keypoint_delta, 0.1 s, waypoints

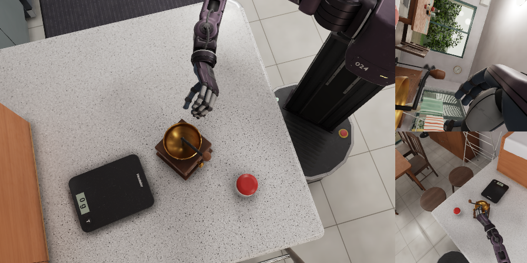R -16 831 313, -58 31 -75, 65 -38 -66, 31, tips 13 17 104, 18 61 105, 3 61 105, -10 61 102, -23 63 92. Camera 1054, 0 96 29, 100 0 0

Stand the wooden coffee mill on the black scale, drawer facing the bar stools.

R496487494518542517492531517t500500500i500500499m499500500r500499500l500500500
